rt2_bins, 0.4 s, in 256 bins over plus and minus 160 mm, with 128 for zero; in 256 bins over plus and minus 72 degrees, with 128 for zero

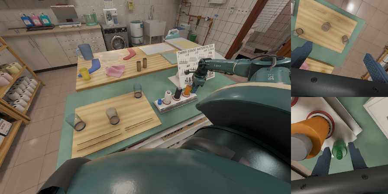R 354 -658 69, 0 0 -100, 76 -65 0, 38. L 416 29 569, 0 0 -100, 0 100 0, 110. Base. Head -34 46. Camera 96 -46 564, 57 -39 -72, -57 -82 0

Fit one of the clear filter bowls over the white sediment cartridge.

0 128 129 149 128 128 128 168 128 128 128 128 128 128 0 128 128 128 128 128
